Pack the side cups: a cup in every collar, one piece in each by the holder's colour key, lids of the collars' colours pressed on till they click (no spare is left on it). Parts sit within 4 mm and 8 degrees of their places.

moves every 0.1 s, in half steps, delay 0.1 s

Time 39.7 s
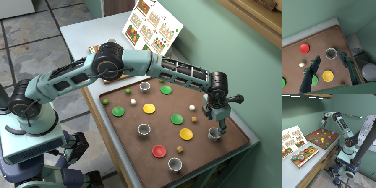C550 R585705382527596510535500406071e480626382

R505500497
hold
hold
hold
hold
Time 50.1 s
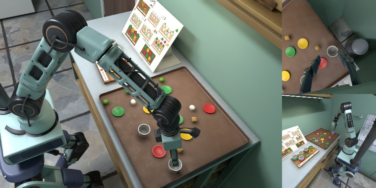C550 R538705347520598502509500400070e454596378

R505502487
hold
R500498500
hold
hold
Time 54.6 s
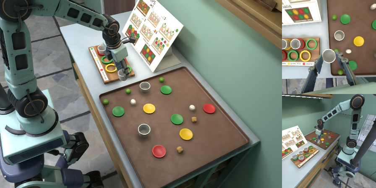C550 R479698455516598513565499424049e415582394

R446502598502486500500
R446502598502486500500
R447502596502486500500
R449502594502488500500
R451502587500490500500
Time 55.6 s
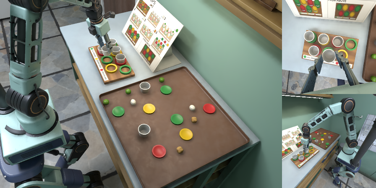C550 R457698496513598515576500436049e418588414

hold
hold
hold
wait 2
R502514500
R502530500
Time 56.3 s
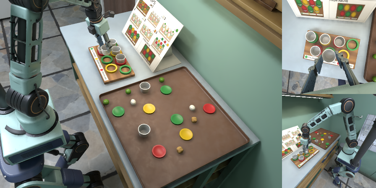C550 R456699497513598516577500436049e419588415

R502544500
R500548500
R498544500
R500532500
R500520498
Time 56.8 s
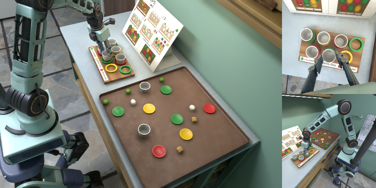C550 R456710497513598516577500436049e421591420

R500512498500500500512
R500506500
R500504500
hold
hold
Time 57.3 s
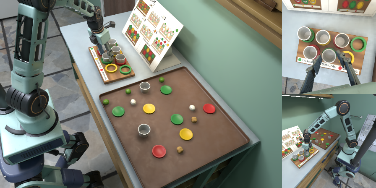C550 R456713497513598516577500436061e421592421

hold
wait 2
R500480500
R502462499500500500509
R514448487
R530448472500502500500
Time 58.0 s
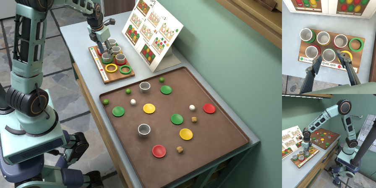C550 R458706496513598516577500436068e420589417

R551462455500504500500
R565482440500506500500
R571498433500506500500
R573504434500506500500
R571510433498506500500
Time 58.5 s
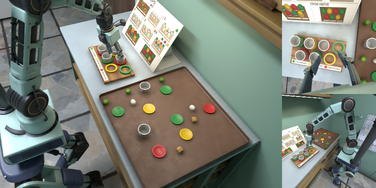C550 R474701480514598516573500432070e422587408

R573510434498508500500
R573508432498506500500
R571510433500506500500
R571510431500508500500
R569510433
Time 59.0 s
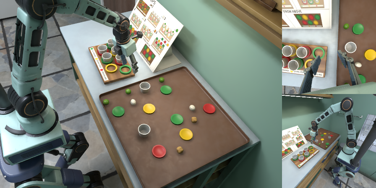C550 R494704462514598515569501428070e429587404

R565508440499504498500
R556506448499506498500
R546504458
R535504468
R519504480
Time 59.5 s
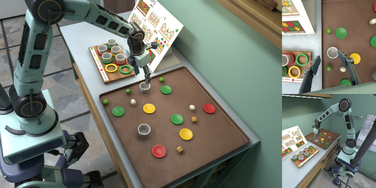C550 R508705449515598514567500426070e435589401

R508502492
R503500497
hold
hold
hold
R502510500
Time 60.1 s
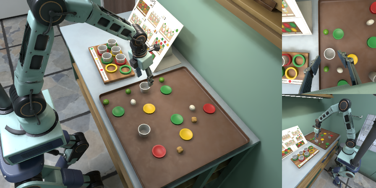C550 R509705447516598514567500426070e435589401

R502524499
R502538499
R502542500
R500538500
R500528498
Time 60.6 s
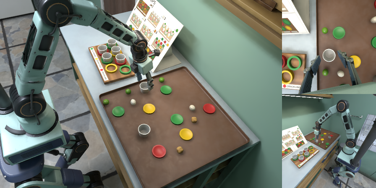C550 R510715447515598514567500426070e440591403

R500516498
R500510500500500500475
R500506502
R500504500
hold
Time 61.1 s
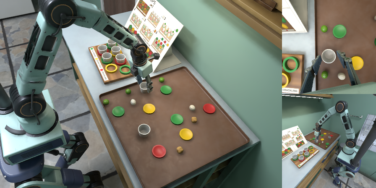C550 R510717447515598514567500426052e441592404

hold
hold
R500500500500500500494
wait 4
R500484500
R500464502
